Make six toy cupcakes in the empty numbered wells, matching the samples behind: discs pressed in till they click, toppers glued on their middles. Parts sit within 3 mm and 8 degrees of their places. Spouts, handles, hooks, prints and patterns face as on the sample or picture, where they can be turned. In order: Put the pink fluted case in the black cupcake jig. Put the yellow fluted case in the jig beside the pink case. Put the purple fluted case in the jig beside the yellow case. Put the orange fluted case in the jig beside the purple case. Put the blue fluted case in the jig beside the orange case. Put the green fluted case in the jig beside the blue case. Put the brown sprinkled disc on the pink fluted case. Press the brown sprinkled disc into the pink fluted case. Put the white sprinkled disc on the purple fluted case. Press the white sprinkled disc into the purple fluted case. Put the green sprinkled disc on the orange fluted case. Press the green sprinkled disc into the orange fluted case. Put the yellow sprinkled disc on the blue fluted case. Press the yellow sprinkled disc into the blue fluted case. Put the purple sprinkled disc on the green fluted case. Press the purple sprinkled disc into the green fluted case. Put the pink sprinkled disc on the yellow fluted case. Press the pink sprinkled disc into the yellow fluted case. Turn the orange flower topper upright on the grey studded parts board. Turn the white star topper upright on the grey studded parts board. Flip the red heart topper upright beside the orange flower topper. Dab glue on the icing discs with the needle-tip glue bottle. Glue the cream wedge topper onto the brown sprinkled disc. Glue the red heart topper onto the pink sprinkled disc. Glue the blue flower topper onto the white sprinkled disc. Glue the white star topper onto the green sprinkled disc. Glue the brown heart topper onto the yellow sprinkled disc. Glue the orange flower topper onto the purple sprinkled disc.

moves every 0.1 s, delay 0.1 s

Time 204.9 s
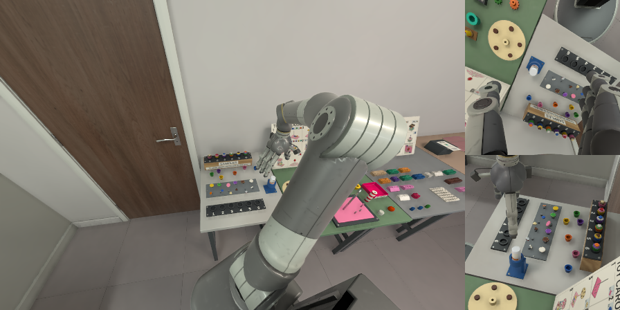C540 R553640397500600500416500445152t500408676i530590678m500590678r470590678e545536305

hold
Ri500503499r500503499
Ri500513494r500513494
Ri500520490r500520490
Ri500528482r500528482
Ri500522485r500522485
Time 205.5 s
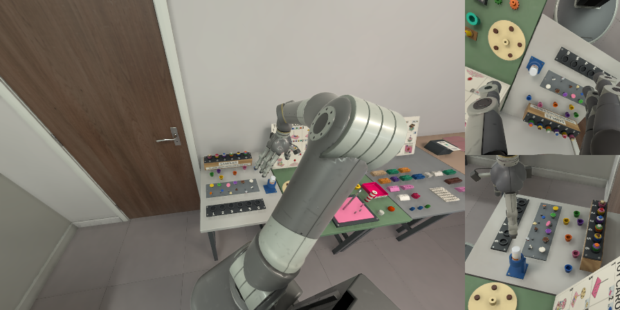C540 R553640397500600500416500445152t500408676i530609669m500590678r470609669e545536305

Ri500515489r500515489
Ri500507494r500507494
hold
Rt500501500m500499500
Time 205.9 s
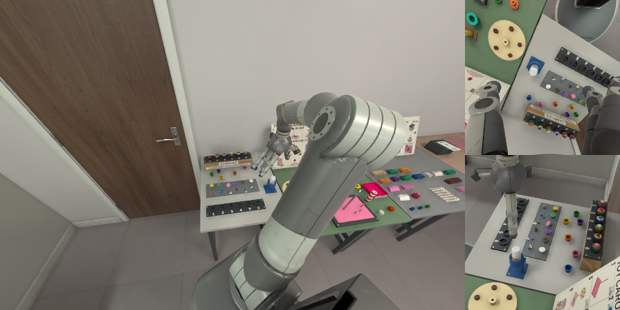C540 R553640397500600500416500445152t500407676i530621660m500590678r470621660e545536305

R496502499500501500500t500509500m500491500
R489505498500503500500t500512500m500488500
R477509497500506500500t500511500m500489500
R465514496500509500500t500509499m500490499
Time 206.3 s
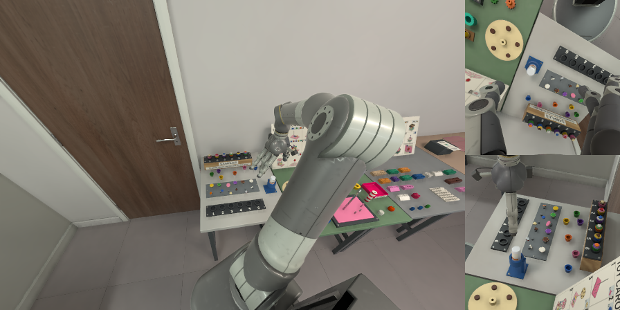C540 R547643396500600500414500450137t500418676i530620661m500578679r470620661e543535305

R459517494500511500500t500508499m500490499
R456518493500512500500t500507500m500489500
R455519493500512500500t500506500m500488500
R455519493500512501500t500507500m500488500
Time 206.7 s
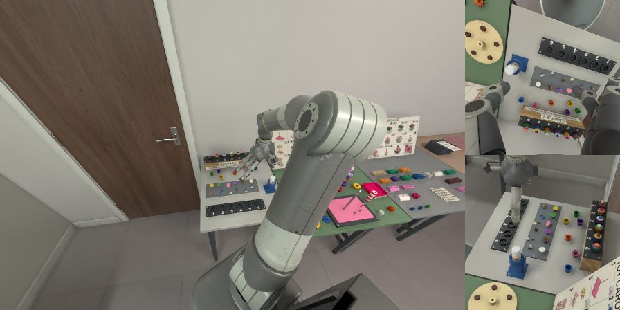C540 R529651393501600500406501466116t500426676i530620661m500566678r470620661e538534307

R457518494500511501500t500508500m500488500
R458518494500511500500t500508500m500488500
R465515495500509500500t500508499m500488499
R476510496501506501500t500509499m500488494
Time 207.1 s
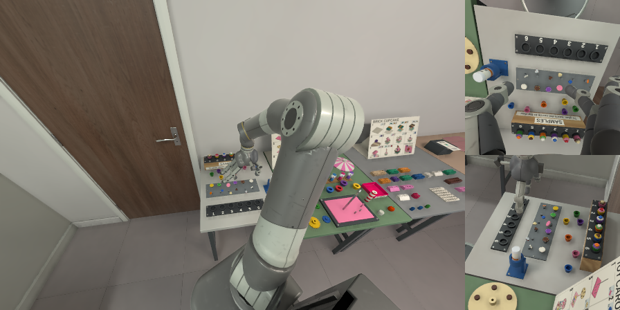C540 R511659390501600499402501482093t500435676i530620661m500551678r470620661e533535312

R488504498501503501500t500509500m500488489
R495501499t500510500m500487484
Rt500510500m500490487
Rt500510499m500497493
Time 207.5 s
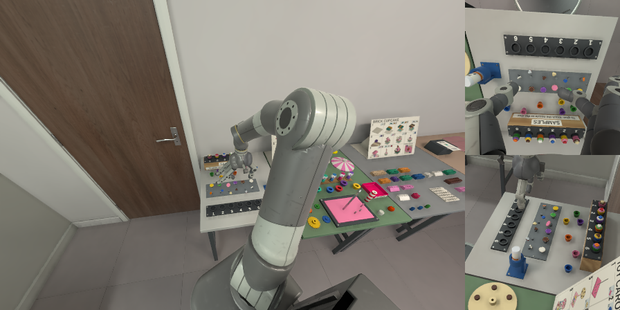C540 R507660390500600500401500484063t500446676i530620661m500533661r470620661e532535312

R501500500t500512493m500498498
Rt500512488
Rt500513484m500499500
Rt500509491m500498499
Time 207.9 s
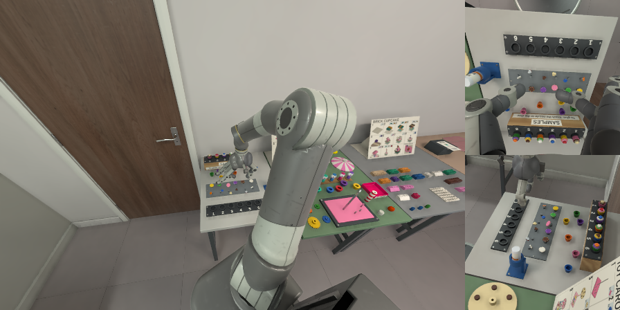C540 R507660390500600500401500484049t500460665i530620661m500533660r470620661e532535312

Rt500504501i500502498m500493497r500502498
Rt500495505i500504496m500500499r500504496
R500499500500501500500t500499499m500502501
R501495504500502500500t500502494
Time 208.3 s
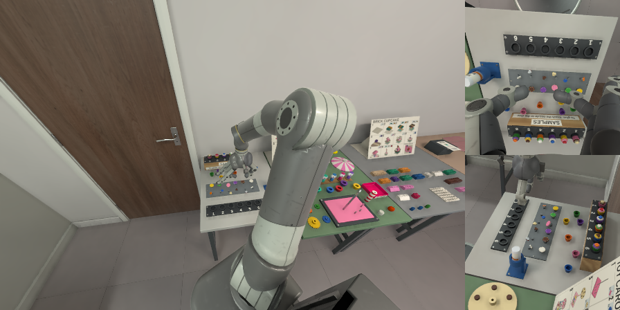C540 R507660390500600500401500485045t500462664i530619662m500531659r470619662e532535312

R503490510500504500500t500503497i500504497m500495499r500504497e504502503
R507491523500510500500t500499499i500505495m500501500r500505495
R511495535500516500500t500500499m500499500
R512499541499518500500t500501498i500503497m500503501r500503497
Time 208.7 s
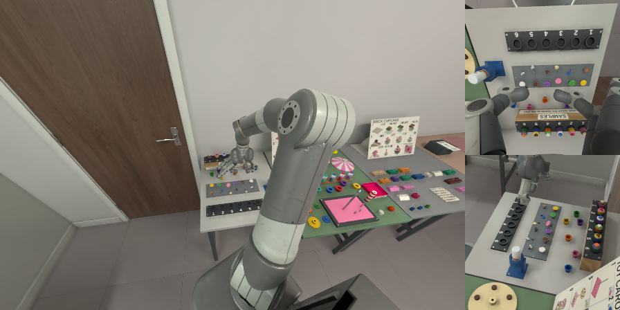C540 R510656400500600500400500500043t500464660i530623659m500531659r470623659e535538318

R513500542500518500500
R513500542501518500500
R513500542501518500500
R512500541500518500500
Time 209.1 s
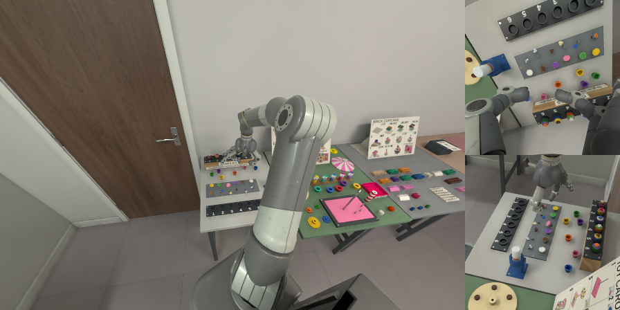C540 R516656418500600500404500528043t500465658i530625657m500532660r470625657e537546331

R512500541500518500500
R512500539501517500500
R511500534501516499500
R506500520501520499500
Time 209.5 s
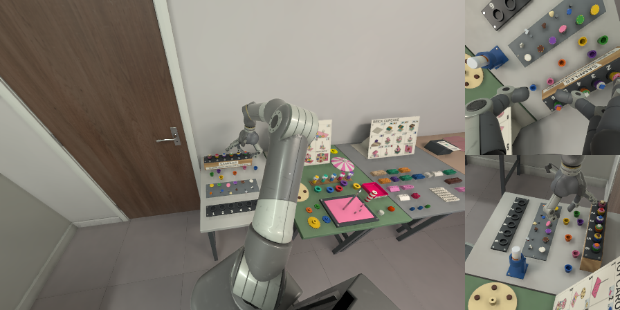C540 R521656435500600499415500553043t500465658i530625657m500532660r470625657e536556343

R501500506501526500500e497502503
R500499500501535500500e496497498
R501499499501542500500
R500500500500544500500
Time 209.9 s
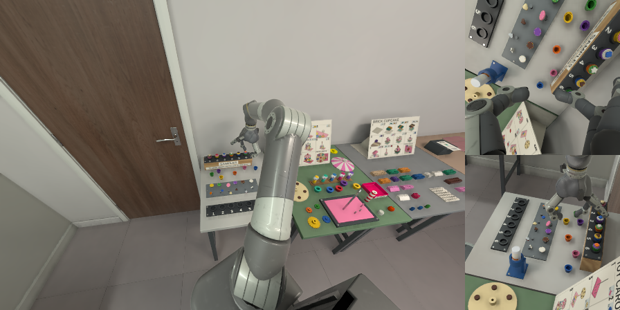C540 R521657437499600500452500588043t500465658i530625657m500532660r470625657e533556344

R499499500500545500500
R500500500500545500500
R500500499500545500500e492497499
R500500500500545500500
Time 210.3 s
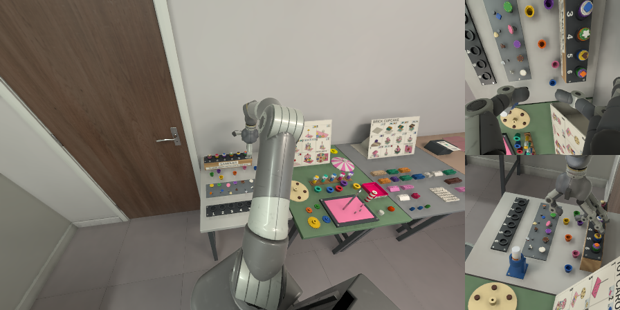C540 R521657437500600500520500598043t500465658i530625657m500532660r470625657e529555344

R500499500500545500500
R499499500500545499500
R500500500500544499500
R500500500500539500500
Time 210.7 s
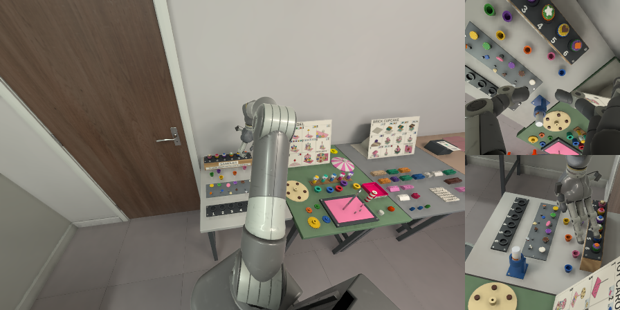C540 R521656437500600500578500563043t500465658i530625657m500532660r470625657e523554344

R500501500500534500500e496499499
R500504500501526499500
R500509500501520497500
R499523499501515497500
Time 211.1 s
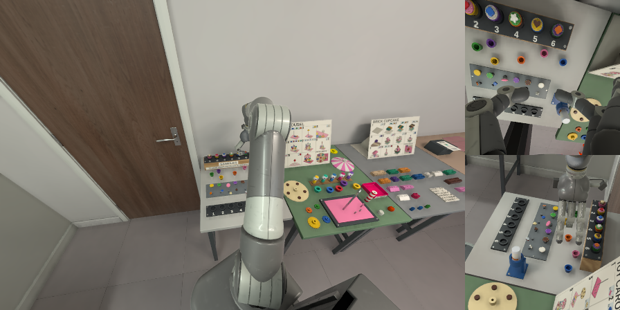C540 R521658437502600501597498525043t500465658i530625657m500532660r470625657e520554344

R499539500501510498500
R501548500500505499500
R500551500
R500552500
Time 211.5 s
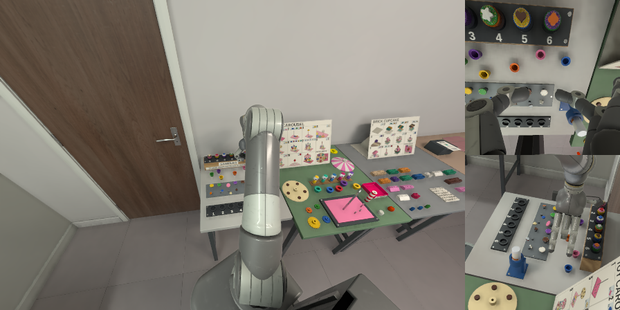C540 R521681437504600500599496515043t500465658i530625657m500532660r470625657e519561350

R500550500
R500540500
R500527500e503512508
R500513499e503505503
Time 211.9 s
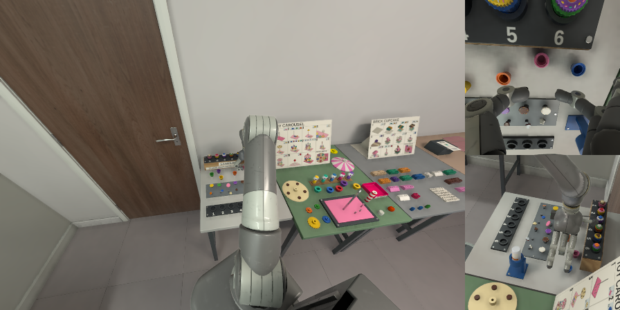C540 R521696437504600500599496515043t500465658i530625657m500532660r470625657e520569357

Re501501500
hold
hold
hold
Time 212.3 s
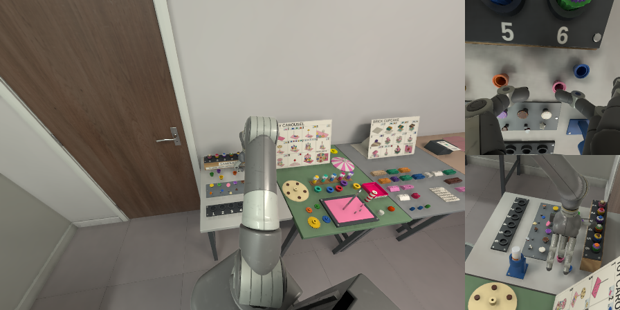C540 R521697437504600501599496515043t500465658i530625657m500532660r470625657e520569357

hold
hold
R503494499500498500500
R507489498500495500500
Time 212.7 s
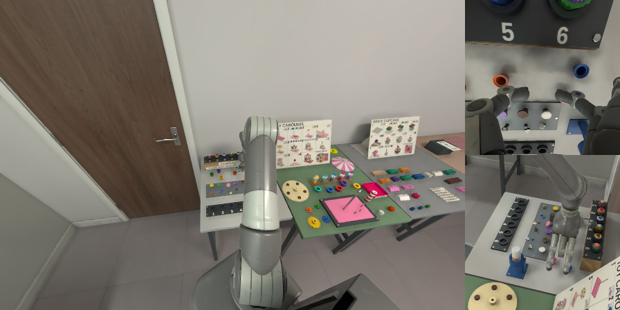C540 R522695436504600501598496518043t500465658i530625657m500532660r470625657e520568356

R514490495500490501500
R520496493500485502500
R524500493499483502500
R522503493499484502500
